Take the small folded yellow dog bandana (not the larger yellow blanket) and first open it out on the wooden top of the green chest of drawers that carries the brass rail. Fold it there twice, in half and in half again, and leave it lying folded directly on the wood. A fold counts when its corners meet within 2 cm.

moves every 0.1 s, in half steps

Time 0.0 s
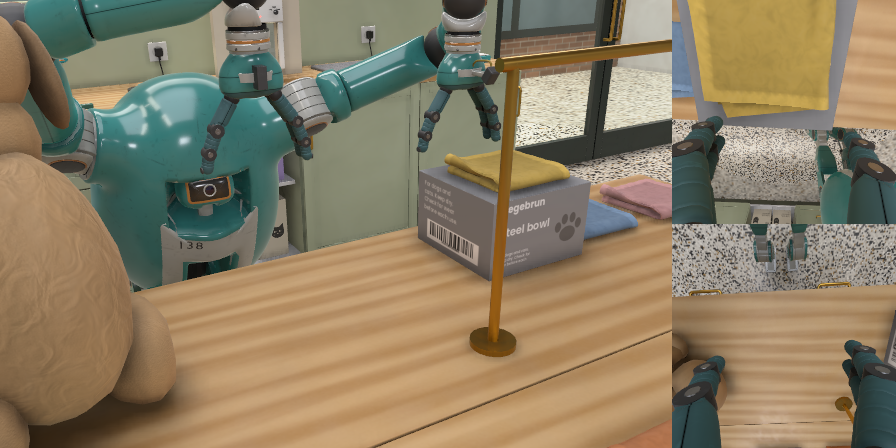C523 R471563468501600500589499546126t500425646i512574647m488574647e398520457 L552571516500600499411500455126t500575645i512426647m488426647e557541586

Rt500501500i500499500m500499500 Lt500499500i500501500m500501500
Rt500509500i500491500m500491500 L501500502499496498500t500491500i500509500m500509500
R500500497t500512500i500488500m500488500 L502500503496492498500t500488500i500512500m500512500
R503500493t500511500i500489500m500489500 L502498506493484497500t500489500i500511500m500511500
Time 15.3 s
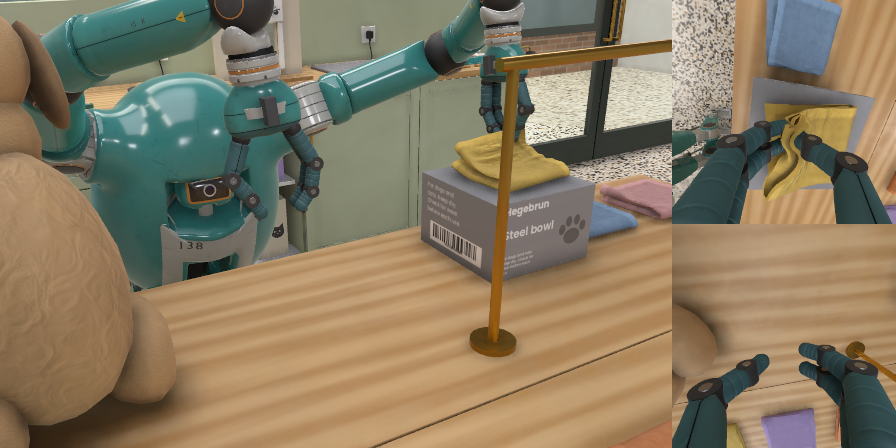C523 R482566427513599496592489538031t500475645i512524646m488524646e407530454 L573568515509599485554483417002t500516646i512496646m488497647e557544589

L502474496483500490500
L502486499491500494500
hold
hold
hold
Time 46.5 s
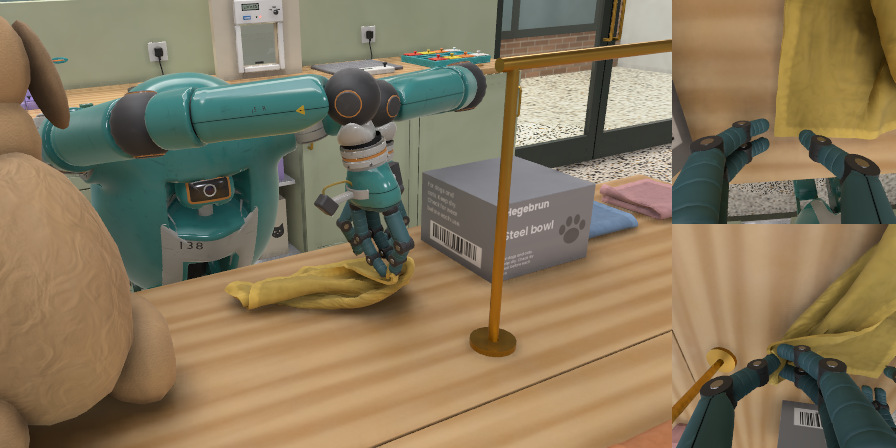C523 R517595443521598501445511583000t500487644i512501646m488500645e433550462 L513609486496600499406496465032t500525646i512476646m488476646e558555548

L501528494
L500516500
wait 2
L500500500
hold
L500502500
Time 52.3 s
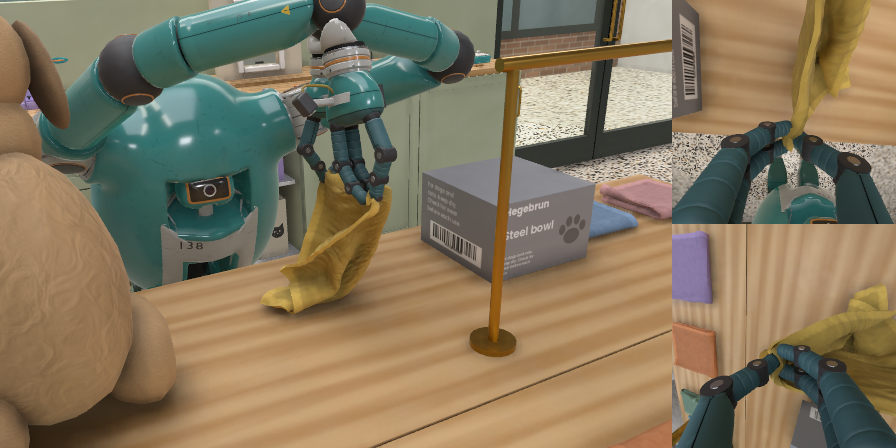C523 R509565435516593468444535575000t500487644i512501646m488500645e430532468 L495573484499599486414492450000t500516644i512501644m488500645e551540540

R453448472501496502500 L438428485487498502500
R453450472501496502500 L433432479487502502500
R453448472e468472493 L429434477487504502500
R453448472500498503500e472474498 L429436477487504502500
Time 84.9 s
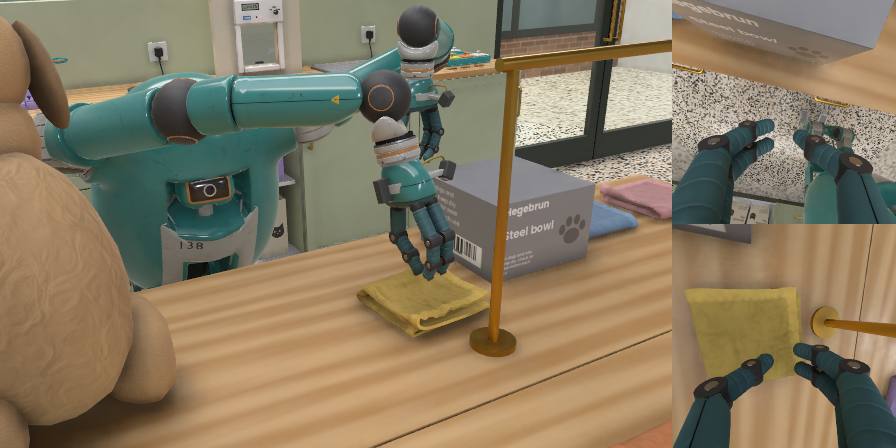C523 R528594442523595480550471418020t500481645i512518646m488518646e444548475 L536584536500600500420500440020t500519645i512482647m488482647e551546607

R421448500517500520500t500501500e463452472
R415456502520500520500i500501500e454456467
R420464505518500519500 Le503506500
R439472504513500515500
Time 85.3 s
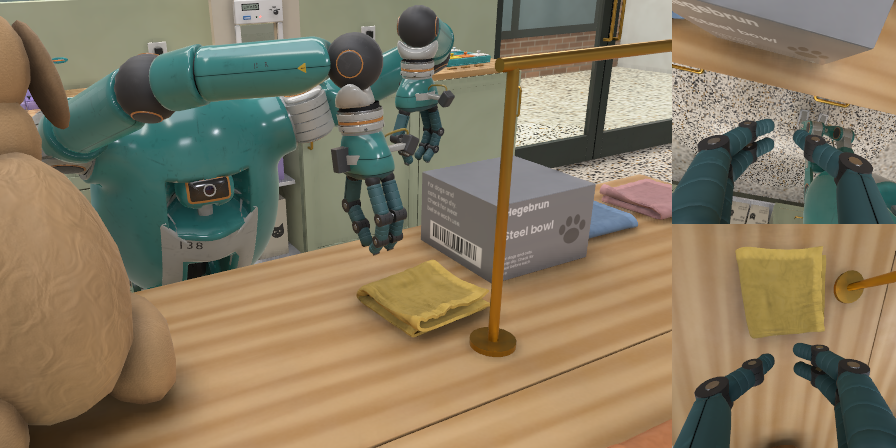C523 R510585443509599492553489416020t500481645i512518646m488518646e434538468 L536584536500600500420500440020t500519645i512482647m488482647e551546607

R460482502508500511500
R481490501505500507500
hold
hold
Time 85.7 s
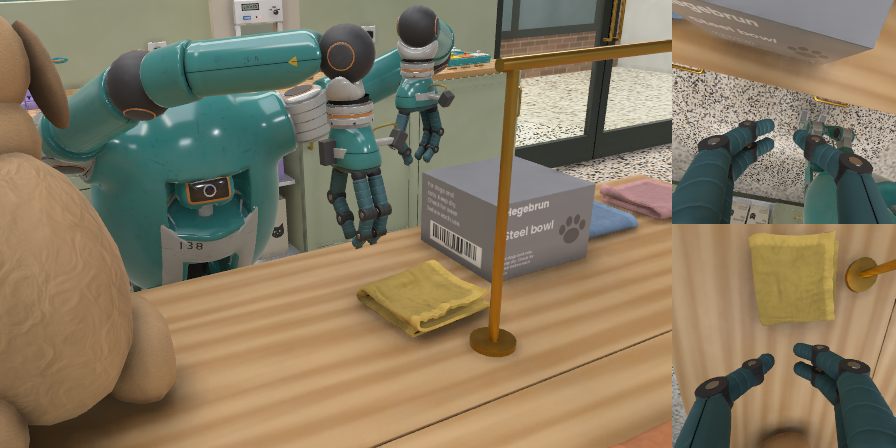C523 R506584444505600495553493415020t500481645i512518646m488518646e432537467 L536584536500600500420500440020t500519645i512482647m488482647e551547606

R500500500
hold
hold
hold
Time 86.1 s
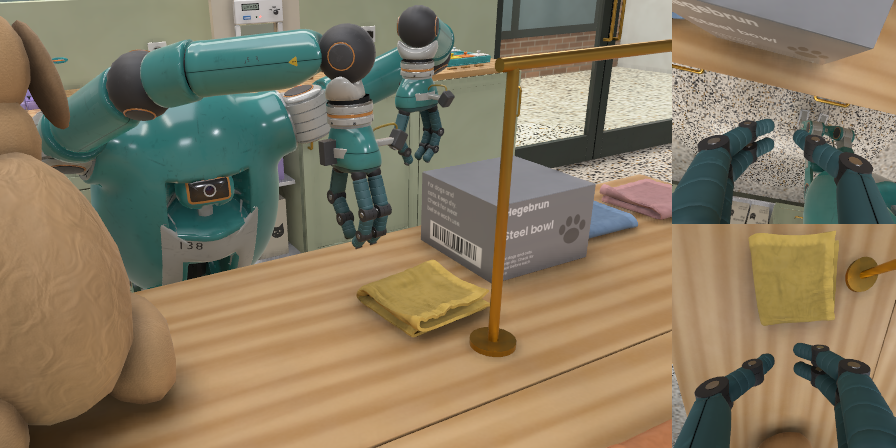C523 R506584444505600495553493415020t500481645i512518646m488518646e432537467 L536584536500600500420500440020t500519645i512482647m488482647e551547606

hold
hold
hold
hold
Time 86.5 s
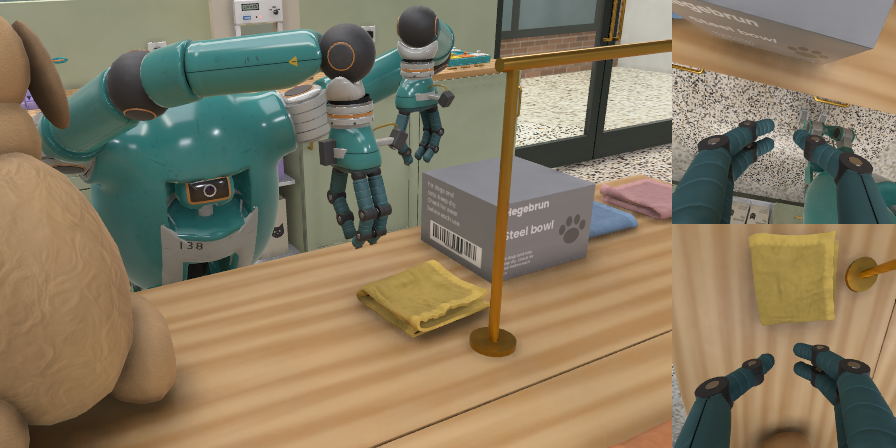C523 R506584444505600495553493415020t500481645i512518646m488518646e432537467 L536584536500600500420500440020t500519645i512482647m488482647e551547606

done
